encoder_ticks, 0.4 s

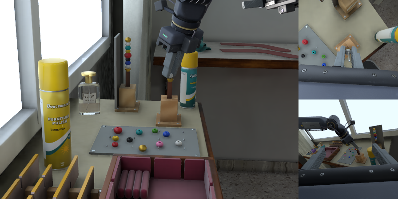R joints 76 -3 -6 140 64 93 39, 278 -301 310, 84 54 -7, 50 -82 -28, 110. L joints -13 65 38 77 117 -53 25, 532 -142 136, 24 -25 -94, -72 -69 0, 14. Torso joints 498. Camera 561 888 374, 2 -96 -29, -100 -3 2
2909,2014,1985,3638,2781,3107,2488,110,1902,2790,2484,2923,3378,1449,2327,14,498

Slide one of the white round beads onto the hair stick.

2909,2015,1985,3638,2781,3107,2488,110,1900,2790,2480,2928,3371,1457,2335,30,498
